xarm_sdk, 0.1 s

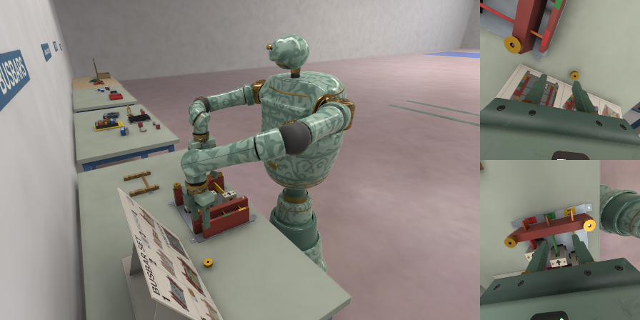R 432 -118 1014, 0 0 -100, -100 -4 0, 46. L 574 203 987, 0 0 -100, -25 97 0, 50. Base. Camera 785 874 1532, -43 -79 -43, -88 48 -2
right.set_servo_cartesian([432.1, -118.5, 1014.2, 179.8, 0.1, -87.9])
right.set_gripper_position(358)
left.set_servo_cartesian([573.8, 203.4, 986.9, 180.0, -0.2, -165.7])
left.set_gripper_position(386)
base.move(0.0, 0.0, 0.0)

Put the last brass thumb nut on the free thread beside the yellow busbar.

right.set_servo_cartesian([475.8, -117.6, 1005.9, 179.9, -0.1, -79.4])
right.set_gripper_position(373)
left.set_servo_cartesian([579.8, 242.6, 960.3, 179.9, 0.0, -161.4])
